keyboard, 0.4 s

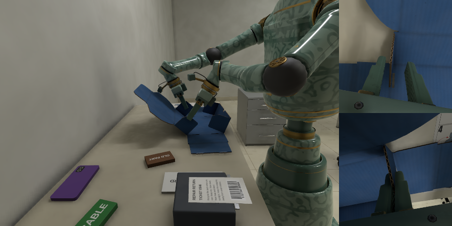R 62 288 994, 38 93 -1, 4 0 100, 2. L 66 263 767, -58 82 3, 18 9 98, 30. Base. Camera 349, -2 30 95, 100 7 0

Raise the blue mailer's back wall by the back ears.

R> d15 f3 i1 j15 x2 L> d27 r16 w1 k7 e13 l6
